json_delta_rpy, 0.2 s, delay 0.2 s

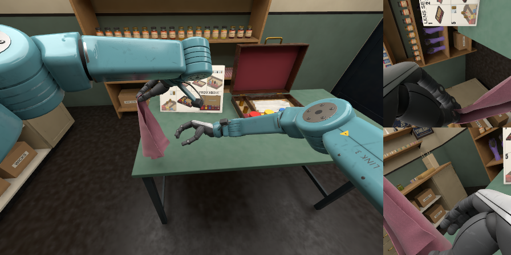R 543 0 164, -43 84 -33, 89 45 0, 38, tips 15 20 124, 21 73 125, 4 73 125. L 540 109 361, -5 82 -58, -100 0 8, 0, tips 15 -41 125, 23 -48 125, 5 -47 126. Base. Head -5 42. Camera 131 -7 595, 74 -6 -67, -9 -100 0

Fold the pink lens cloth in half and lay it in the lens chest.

{"right": {"position": {"x": -3.2, "y": 12.9, "z": -1.5}, "rotation": {"roll": 0.1, "pitch": 0.2, "yaw": 0.7}}}
